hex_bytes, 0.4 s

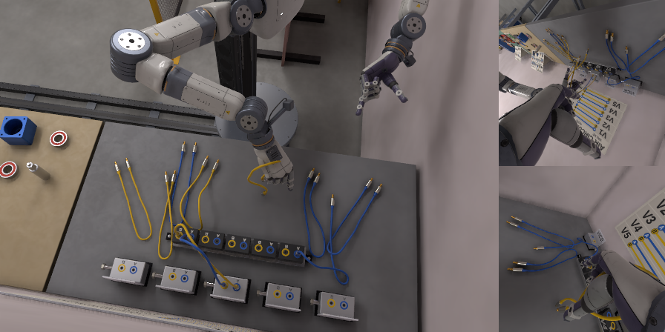R 73 983 388, 0 100 0, 59 0 -81, 66, tips 15 -8 124, 15 101 125, 6 44 74, -10 40 66, -21 39 60. L 338 854 529, 0 -2 -100, 85 -52 1, 72, tips 15 12 123, 15 -106 124, 6 -44 74, -10 -40 66, -22 -40 60. Base. Camera 1184, -1 92 38, 100 1 0

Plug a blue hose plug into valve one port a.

9808DD80480080574E5128008008008008008008007F28028008008008008008008AD91E72476685D80541380080080080080080080080080080080080080080080080080075B
